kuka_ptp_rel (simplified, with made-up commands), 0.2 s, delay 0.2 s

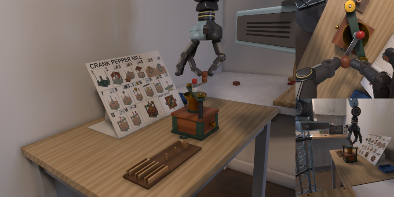R joints -16 32 13 132 -1 22 -43, 442 232 1035, -13 6 -99, 33 94 1, 17, tips 0 -20 175, 30 95 176, 0 21 177, -30 95 176. Torso joints 693. Base. Camera -480 499 1212, 96 -5 -28, -7 -100 -6

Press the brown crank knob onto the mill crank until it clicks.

PTP_REL {A1 -0.05, A2 0.03, A3 -0.01, A4 0.06, A5 0.04, A6 -0.11, A7 -0.01}
GRIP(2.3)
